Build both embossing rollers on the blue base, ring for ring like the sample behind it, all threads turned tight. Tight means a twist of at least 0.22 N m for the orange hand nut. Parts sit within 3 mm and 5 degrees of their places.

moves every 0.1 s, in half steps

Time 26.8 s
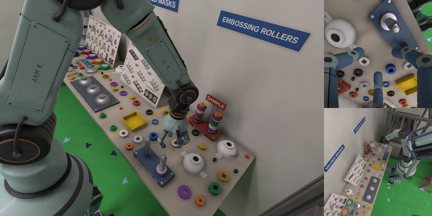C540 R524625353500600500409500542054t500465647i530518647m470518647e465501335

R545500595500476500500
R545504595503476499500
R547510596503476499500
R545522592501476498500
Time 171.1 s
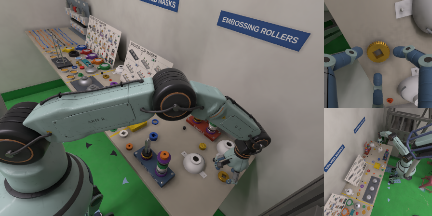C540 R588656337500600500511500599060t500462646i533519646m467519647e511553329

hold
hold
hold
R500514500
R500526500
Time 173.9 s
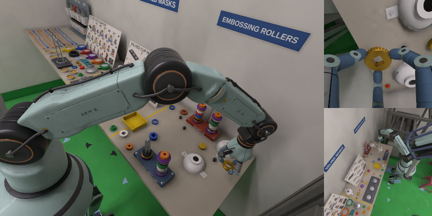C540 R584637338501600500515500599044t500469646i526515646m475514646e506541329

R443406513500506500500
R427422516501506503500
R413438519501506503500
R402456522499506502500
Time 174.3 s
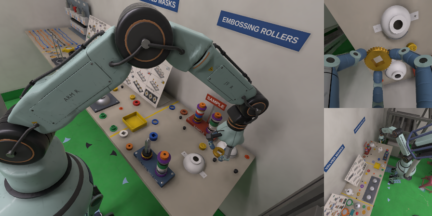C540 R570623341501600500519499598044t500469646i526515646m475514646e492521331

R394472523499506502500
R390484526502506501500
R393494525502506501500
R393498525501506503500
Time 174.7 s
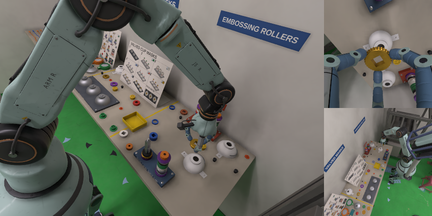C540 R544619346501600501524499597044t500469646i526515646m475514646e475506332

R391500524501506503500
R391500524499506502500
R391500524499506502500
R391500524501506503500
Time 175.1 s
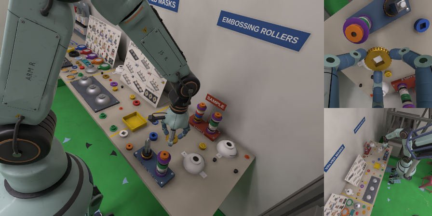C540 R520619351501600500528500596044t500469646i526515646m475514646e460498332

R393504525502506501500t500513496m516493494
R398508524502504501500
R424518517501504503500
R455528511
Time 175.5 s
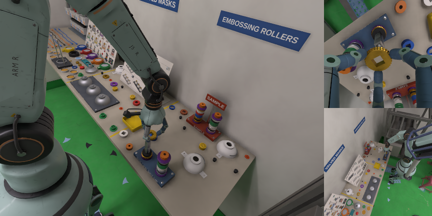C540 R501622355501600500532500595044t500470646i527516646m475515646e448493331

R482520505501502503500
R497506501
hold
hold
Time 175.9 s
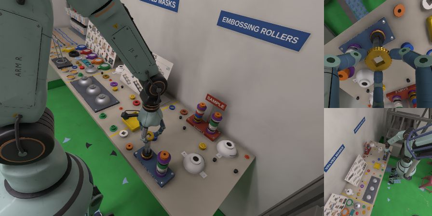C540 R499624356500600500532500595044t500470646i527516646m475515646e449494332

R500510500
R498520499
R499522497
R499520497
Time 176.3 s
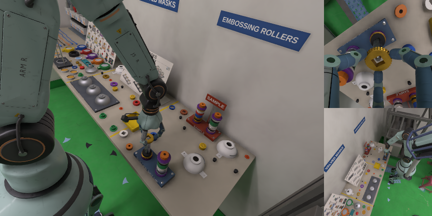C540 R499627355500600500532500595044t500470646i527516646m475515646e452495333

R500522500
R500524500
R500536500i484492494
R498550499
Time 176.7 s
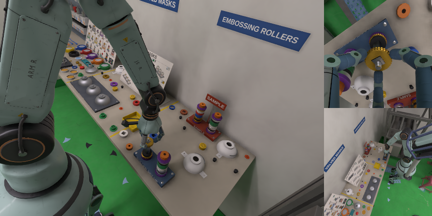C540 R500635355500600500532500595044t500470646i526516646m475515646e457497336

R498560499
R498564499
R498554499
R498542499
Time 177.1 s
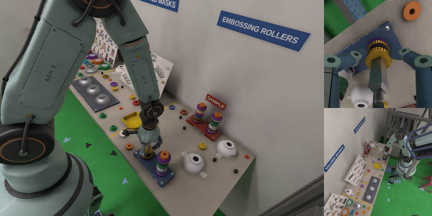C540 R500648355500600500532500595044t500470646i526516646m475516646e467504341

R498522499
R500506500
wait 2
Rt500506498i492495497m508495497
Rt500501500i499500500m501500500
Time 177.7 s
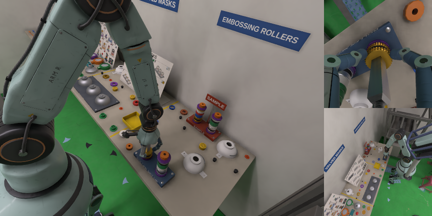C540 R500650355500600501532500595044t500470646i527517646m475516646e470506342

Rt500498500i502501500m498501500
Rt500496500i503502500m497502500
R499500502m497502500
Ri502501500m498501500
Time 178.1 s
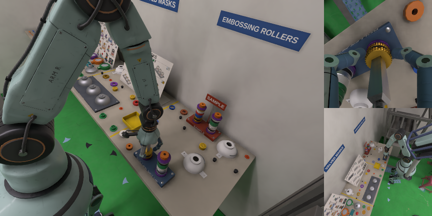C540 R499649355500600501532499595051t500467646i529518646m472518646e470506342

Rt500498500i501500500m498501500
Rm498500500
R500488500i501499500
R500464500t500499500
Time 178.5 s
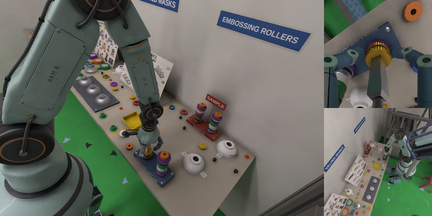C540 R499649356500600500532500595054t500465646i530518646m470518647e469505342

R500436500498498499500
R500412500
R504412519500496500500
R511428548
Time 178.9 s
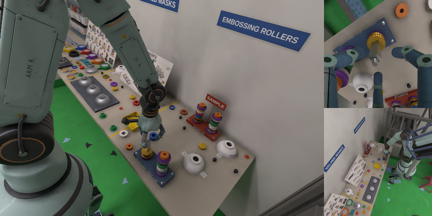C540 R500630358501600500530500595055t500464646i531518646m469518647e455497336

R517456576499496502500
R520494593499494502500
R522530594
R520558585502496501500
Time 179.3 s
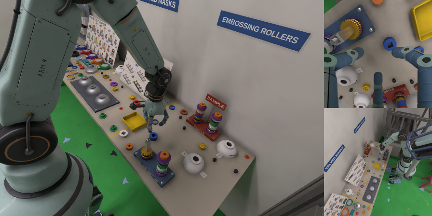C540 R503629375500600499527501596055t500464646i531518646m469518647e458500343

R515578565503494499500
R510594543
R505590522501496498500
R502574508
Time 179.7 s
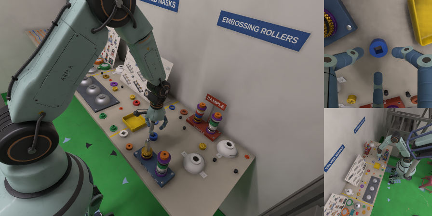C540 R506649386500600499524501597055t500464646i531518646m469518647e469511355

R502548501
R501522498
hold
R498500499
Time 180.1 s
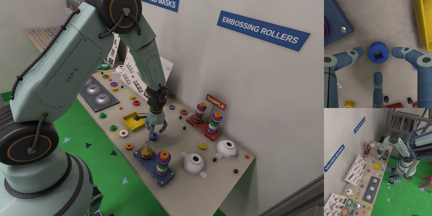C540 R506653386501600499524501597055t500464646i531518646m469518647e472515358

hold
R502508501
R503522502502500501500
R503530502
